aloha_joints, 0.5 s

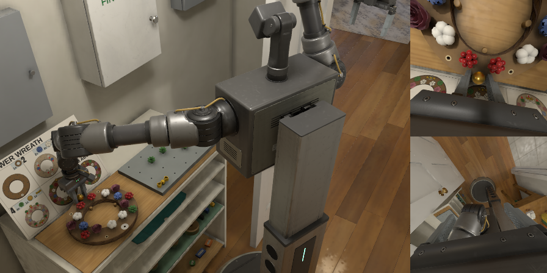R joints 158 -14 34 120 76 93 -162, 30 -372 1486, 2 11 -99, -100 -7 -3, 110. L joints 86 64 -121 74 -56 7 -55, 460 603 889, 0 0 -100, -37 93 0, 34. Torso joints 841. Base. Camera -736 764 2031, 67 -42 -62, -55 -83 -3
[1.509, 1.114, -2.118, 1.289, -0.981, 0.129, -0.969, 0.31, 2.758, -0.246, 0.587, 2.087, 1.325, 1.629, -2.825, 1.00, 0.841, 0.000, 0.000, 0.000]

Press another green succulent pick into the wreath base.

[1.615, 1.144, -2.058, 1.461, -1.128, 0.063, -0.785, 0.31, 2.759, -0.246, 0.590, 2.086, 1.325, 1.628, -2.823, 1.00, 0.841, 0.000, 0.000, 0.000]
